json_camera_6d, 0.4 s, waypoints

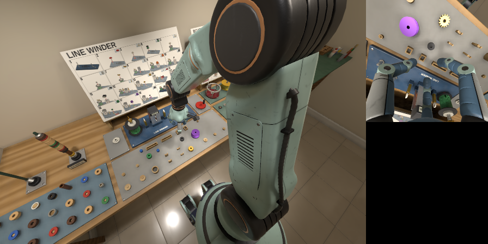R -20 18 683, 0 58 81, -84 45 -32, 49, tips 0 -32 147, 28 16 147, -28 16 146. Base. Camera 669, 0 -60 -80
{"arm": {"position": [-0.020, 0.018, 0.683], "rotation": [0.550, 0.681, -0.485, -0.835, 0.446, -0.321], "gripper": 0.049, "thumb": [0.000, -0.032, 0.147], "index": [0.028, 0.016, 0.147], "middle": [-0.028, 0.016, 0.146]}, "base": [0.000, 0.000, 0.000]}

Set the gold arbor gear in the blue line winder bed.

{"arm": {"position": [0.043, 0.125, 0.688], "rotation": [0.542, 0.673, -0.504, -0.841, 0.435, -0.323], "gripper": 0.049, "thumb": [0.000, -0.032, 0.147], "index": [0.028, 0.016, 0.147], "middle": [-0.028, 0.017, 0.146]}, "base": [0.000, 0.000, 0.000]}
